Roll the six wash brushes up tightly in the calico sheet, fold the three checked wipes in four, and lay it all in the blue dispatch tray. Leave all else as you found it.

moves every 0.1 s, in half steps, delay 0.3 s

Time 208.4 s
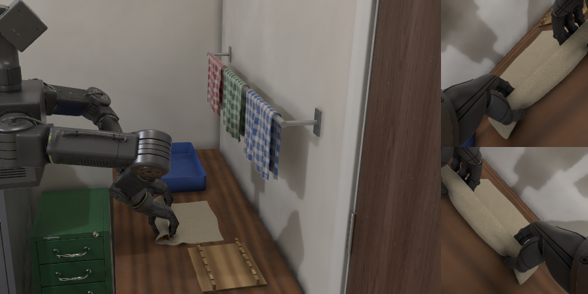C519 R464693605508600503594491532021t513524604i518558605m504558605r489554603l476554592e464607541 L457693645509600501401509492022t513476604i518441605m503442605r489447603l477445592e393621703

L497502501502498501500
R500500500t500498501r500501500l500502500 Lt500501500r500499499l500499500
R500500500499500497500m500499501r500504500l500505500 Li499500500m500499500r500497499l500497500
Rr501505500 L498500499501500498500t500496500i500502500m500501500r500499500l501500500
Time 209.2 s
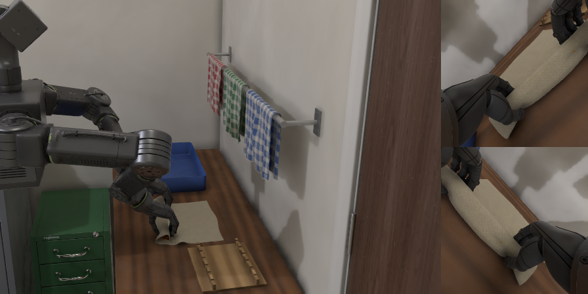C519 R464693605509600503594490532022t513523605i518557605m504557606r490557602l476559592e464607541 L456693646509600501401509491021t513475604i518441605m503442605r489445602l477444592e393621703

R499500497501500498500 L498502499
L498502499t501488496r500502500l500502500
Li500510498
R498502499 Lm500503499r500502500
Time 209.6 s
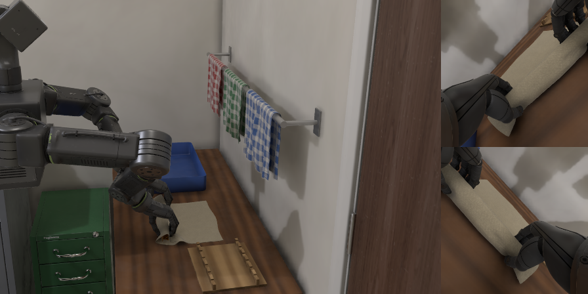C519 R464693606510599503594490532019t513525604i517557605m504556605r489553603l476554592e464607541 L457693646510599501401511491014t513470603i517442605m503444605r489446602l477445592e393622703

Lt501488496m500504499r500503499
hold
Lt501489496l500501500
Lt501491497i500507498
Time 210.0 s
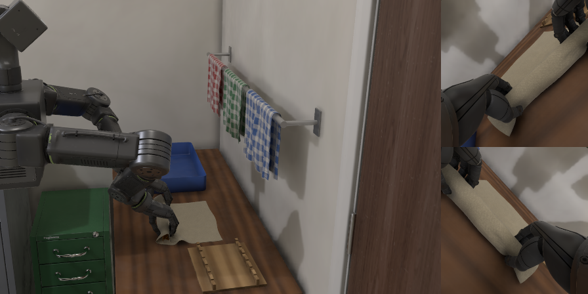C519 R464692605511599503594489532019t513525604i517556605m503556605r489553602l476553592e464607541 L457692646511599501401511491012t513469603i517444605m503445604r489447603l477447592e393622703

Lt500492498m500502500
Lt500493498i500506499
Li500505499
Lt500494498r500502500
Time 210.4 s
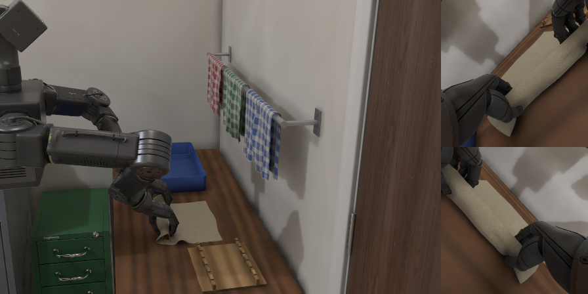C519 R464692606511599503594489532019t513525604i517556605m503556605r489553602l476553592e464607541 L457692646511599501401511491012t513470603i518445605m503446604r489448602l477448592e393622703

Lt500495499i500504500m500502500
Lt500497499m500501500
Li500503499l500501500
Lt500497499i500504499
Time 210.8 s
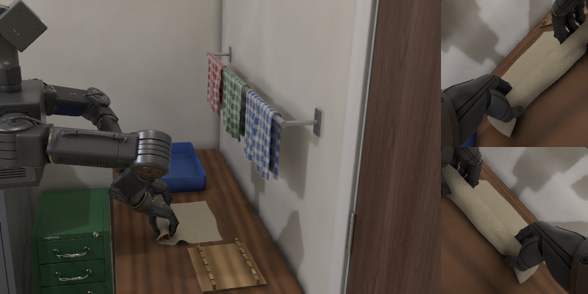C519 R464692605511599503594489532019t513525604i517556605m503556605r489553602l476553592e464607541 L457692646511599501401511491012t513470603i518445605m503446605r489448602l477448592e393622703

Lt500498500i500503500
Li500503500
L498502499
R498500499499498502500 L498500499501500503500t499498500r500502500
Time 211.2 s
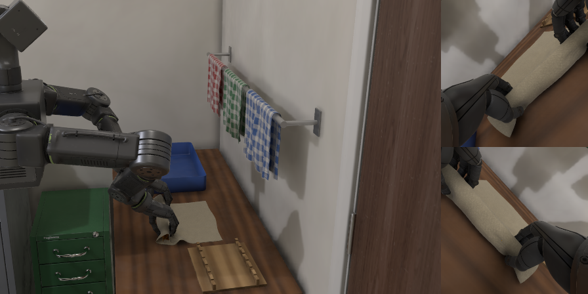C519 R464693606511599503594489532019t513525604i517556605m503556605r489553602l476553592e464607541 L457693646511599501401511491014t513471604i518444605m503446605r489449602l477449592e393622703

R500498500497498505500 L498498499501500507500
R500494500497500510500 L500494500500500509500t499500500r501500500l500499500
R503490499496500513500 L500492500500500513500t500501500r501498500l500497500
R501486498495500515500t501507498 L503488499499500515500m500501500r500497499l500497500e516476499
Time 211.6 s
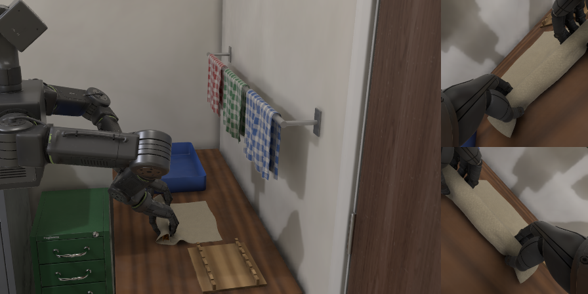C519 R464692606510599503594489532019t513525604i517556605m503556605r489553602l476553592e464607541 L457692646511599501401511491015t513472605i518444606m503446605r489450603l477449592e393622703

R503486499494500517500t501507498i500496499m500499500r500498500l501499500 L503486499500500518500i500503499m500502500e521470497
R503486499495500520500t501507498i500495499m500499500 L503484499499500520500i500503499r500499500
R504486500494500522500t501507498m500498500 L504486500498500523500t499499499i500503500
R504488500492500525500t501508498i500494499l500499500 L505486498499500526500
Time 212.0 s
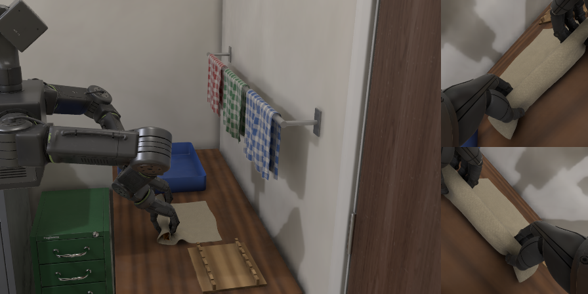C519 R464691606503600501595497533014t513529603i517555605m504555605r489552602l476553592e464605540 L457691646503600501400503491015t513474605i518446605m503447605r489448602l477446592e394620703

R504490500491500527500t501509497i500494498m500498499e500474500 L507490499498500528500e519484493
R506492501491500529500t500511497i500492498m500497499r500498499l500499500 L507492499498502532500t499498500i499502500e528476487
R506494501490500531500t501512496l500499500 L506494501498502532500t500498500e529476485
R505494503490500531500i500491497 L506494501497500534500
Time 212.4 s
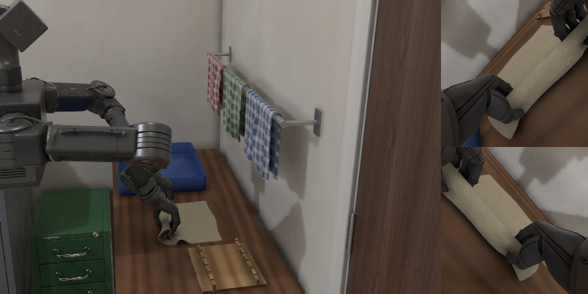C519 R464689606490599497594510532011t514531603i517554605m504554605r489551603l477552592e464601539 L457689646490599500401490491014t513475604i518448606m503448605r490447602l477446592e398615702

R506494501490500531500r500497500l500499500 L507494499498500532500t500497499i500502499
R504494502491500529500t500509497i500493498 L505494498497500530500
R504494502493500523500t500508498i499494499 L505494498498500523500
R502496501496500518500t500507498i499495499m500499500 L503496499498500517500t500498500
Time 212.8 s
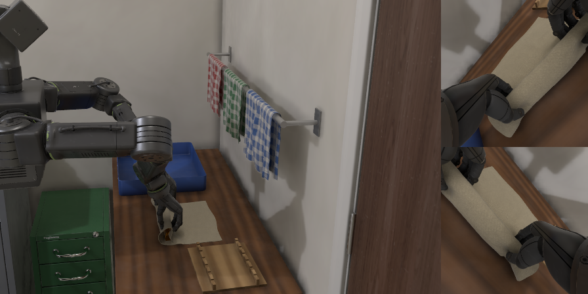C519 R465688606474596491591528531009t514532603i518553605m503553604r489551602l477551592e464598539 L458689646472596498404472492014t512475605i517448606m503448605r490447602l477446592e402612700

Rt500506498l500499500 L501496498499500511500
R499498497499500506500t500504499i500496499
Rt500503499i500497499r501497499l500499500
Rt500502499
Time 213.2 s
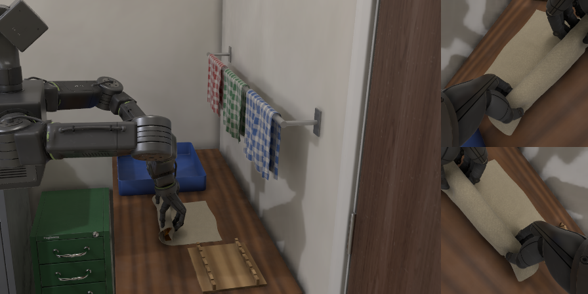C519 R465688606461591487586541530009t513531604i517553605m503552605r489550603l477551592e464597540 L458688646459591497409459493013t512473604i517448605m503448605r490447602l477446592e406610697

R498500499t499501500i500498500m500500501 L498498499500500500500t501499500
Rt499501500i500499500
Rm500501500
Rl500499500
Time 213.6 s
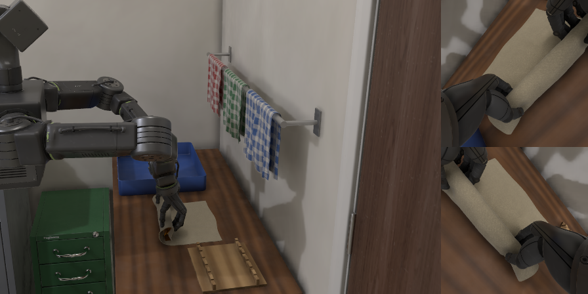C519 R466687606459590487585543530010t513529604i517552605m503552605r489549603l477549592e464598539 L458688646458591497410458493012t512473604i517448605m503448605r490447602l477446592e407610697

hold
R498498499499500502500t500501500 L501500498501500503500
R500498500497500505500m500499500 L501500498499500506500i501501499r500501500l500501500
R503500499495500511500r500499499l500501500 L503500499498500513500
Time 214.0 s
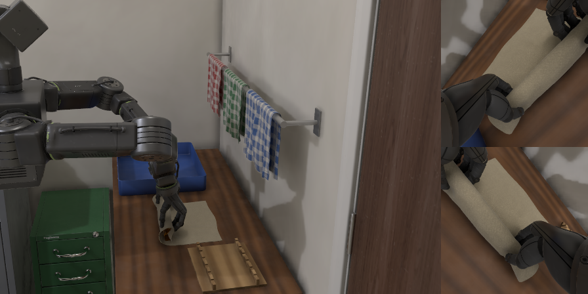C519 R466688606459590487585543530012t513529604i517552605m503553605r490549603l477549592e464598539 L458688646458590497410457493012t513473605i517448605m503448605r490447602l477446592e407610697

R504500500492500516500t499500500r500501500l500503500 L503498499498500519500r500502500l500501500
R506500501491500522500m500499500r500503500l500504500 L504498500499500526500i500501500m500501500r500501500
R506500501489500528500i500499500r500502500 L506500501499500530500t500497499i499500500r500504500l500504500
R506502501490500531500m500499500 L507500499498500532500t500491497i499502499m501502499r500504500e534500467
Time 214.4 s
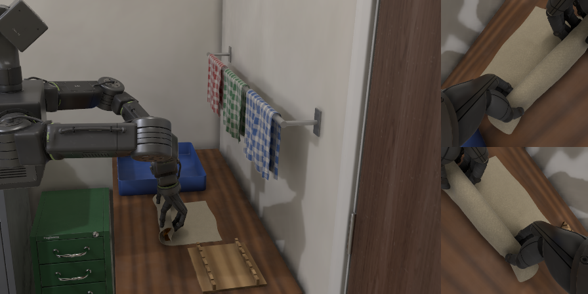C519 R466688606456589485584546529012t513528605i517552605m503552605r490549602l477549592e464598540 L459688646454589496412454493012t513473605i518449605m503448605r490448602l477446592e408610696

R506502501491500529500i500499500 L507502499497500530500t501486495i499505498m501503498
R504502500492500525500t501500500m500499500 L505502498498500528500t501486495i500506498m500503499e535494464
R504502502491500522500i500498500 L504502500498500523500t501488495i500507498
R503504499493500519500t501502499m500498500e498520523 L503502499499500520500e529494467
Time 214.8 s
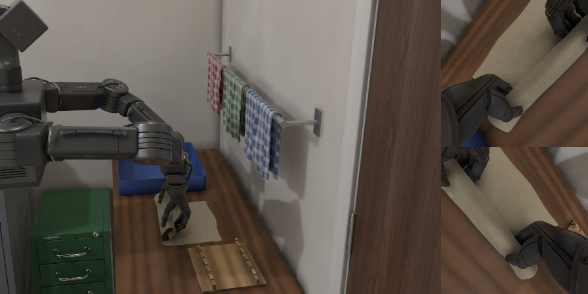C519 R467688606443580480576560526012t512527605i517552605m503552605r490551602l477553592e464601542 L459688646439579495421439493007t513469603i518449604m504450604r490452602l477450592e412611692

R502506501494500517500 L503504499498500517500t501492497
R502506501495500515500t501504499i501497499 L503506499499500515500t501493498i499505499l500501500e523498471
R500506500496500513500 L501506498498500513500t501495498r500501500
R500504500497500510500t500505499 L500504500500500509500t501497499i500504499e517496479
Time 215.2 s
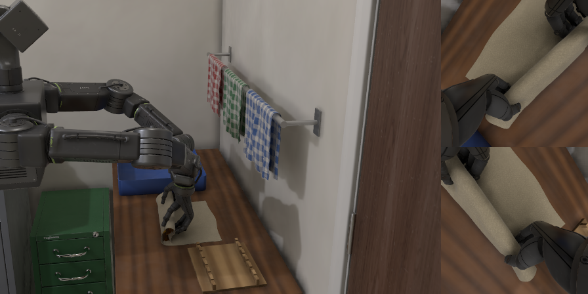C519 R467688606433571477567571523014t513526605i517552606m503551605r490551603l477553592e463606545 L460688646429570494430429494000t513463601i518450604m503451604r490452602l477451592e417610687

Rt500505499 L500502500499500506500t501499500i500503500
R500500500498500504500 L498500499t501500501i500502500m500499501l500501500
Ri499497500 Lt500500501i500501500
Rt501504499 Lt500500501r500501500
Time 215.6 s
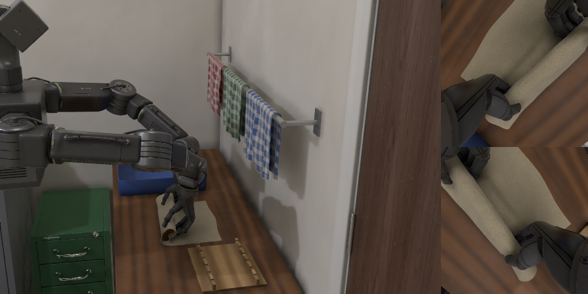C519 R468689606428565475562576521012t513526605i518551605m503551605r490551603l477553592e463608547 L460689646424565494435424495001t513464602i517450604m503452604r490453603l476451592e420610684

Lt500501500r500502500l500501500
Ri499498499m500501500 Lm500501500
Ll501501500
Ri500499499 Li500501500
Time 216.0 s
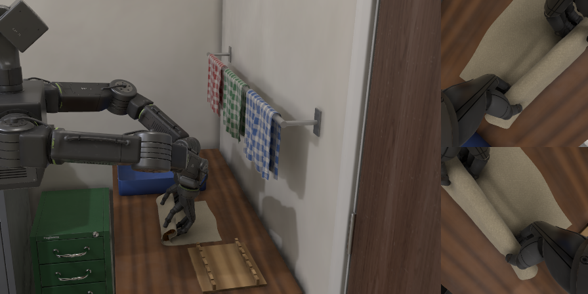C519 R468689607428564475561577521009t512529604i518550606m503550605r490551603l477553592e463609548 L460689646424564493436423495004t513467604i517449605m503451605r490454602l476452592e420609683

Rt500501500 Lt500501500
Rm500499500 Lm500499500
hold
hold
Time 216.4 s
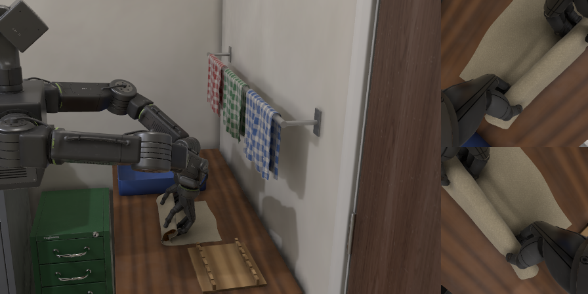C519 R468689606428564475561577520008t513530604i517550605m503551605r490551603l477553592e463609548 L460689646424564494436423495005t513468604i517450605m503452605r490455602l477453592e420609683

Rt500500501i500500499
R499498497501500498500i501500500
Rt500499500 L498498499501500498500
R499498497502500496500t500498500i500502501m500502500r500501500l500501500 L501498498502500496500i500499500
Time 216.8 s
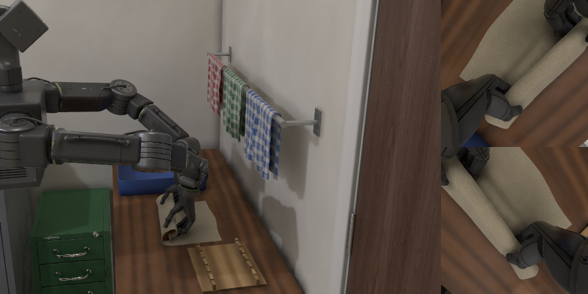C519 R468689606428564475561577520008t513530604i517550605m503550605r490551603l477553592e463609548 L460689646424564494436423495006t513469604i517450605m503451605r490455602l477453592e420609683

R501498498503500495500 L503496499501500494500t500502500m500499500r500497500l499497500e504490497
R503498499504500491500t500497500i499503500m500503500r500502500l500503500 L503496499502500492500t500505501i500497500m500497500r500493500l499493500e499492502
R503496499503500488500l500502500 L504496500502500487500t500506501m500496500r500493500l499492500e497490505
R504496500504500487500t500497500i500502500m500502500r500503500l500503500 L504498500502500487500t500506500i500497500m500496500r500493500l500493500
